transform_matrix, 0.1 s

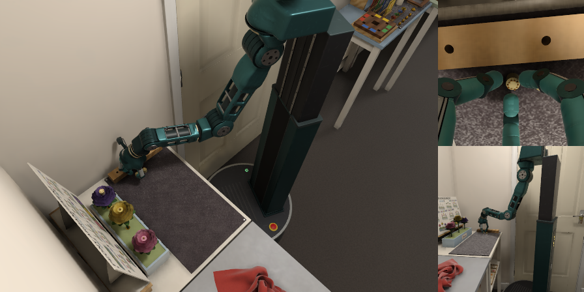R 552 -17 32, 4 -8 -100, -99 16 -5, 22, tips 0 -19 152, 17 10 153, -16 9 153. Base. Camera 535 765 1249, -23 -53 -81, -94 34 5
matrix: -0.167 -0.985 0.038 0.552 -0.983 0.163 -0.084 -0.017 0.076 -0.052 -0.996 0.032; gripper: 0.022; thumb: 0.000 -0.019 0.152; index: 0.017 0.010 0.153; middle: -0.016 0.009 0.153
base: 0.000 0.000 0.000

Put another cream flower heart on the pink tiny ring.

matrix: -0.167 -0.985 0.040 0.551 -0.983 0.164 -0.083 -0.017 0.076 -0.053 -0.996 0.021; thumb: 0.000 -0.019 0.153; index: 0.016 0.009 0.153; middle: -0.017 0.010 0.153
